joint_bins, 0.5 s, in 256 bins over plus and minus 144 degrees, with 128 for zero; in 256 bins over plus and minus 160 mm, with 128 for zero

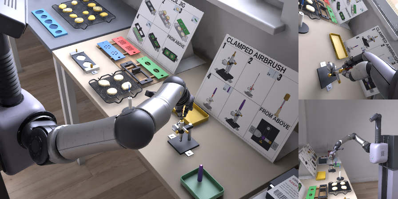R joints 152 55 23 110 -76 -37 21, 514 -218 140, -1 0 -100, 95 31 -1, 3, tips 10 32 104, 20 45 105, 5 48 105, -8 37 46. Torso joints 664. Base. Camera -240 -892 972, 53 59 -61, 74 -68 -1

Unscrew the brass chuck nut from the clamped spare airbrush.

106 125 148 105 158 102 61 0 129 128 128 128 128 128 128 128 128 128 128 128 128 128 128 128
